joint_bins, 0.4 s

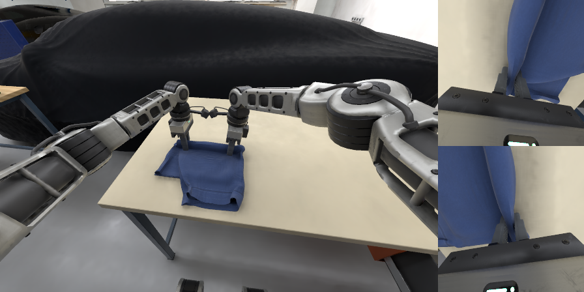R joints 92 -3 -119 43 122 -72 -48, 543 7 210, -9 11 -99, 99 -3 -10, 15. L joints 67 21 -59 59 64 -101 -62, 551 180 211, -10 -3 -99, -99 4 10, 15. Torso joints 354. Base. Head 6 43. Camera 121 8 622, 73 7 -68, 10 -100 0

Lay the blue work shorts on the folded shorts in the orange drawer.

147 134 121 150 137 131 138 17 134 135 130 144 134 118 138 17 127 128 128 128 128 128
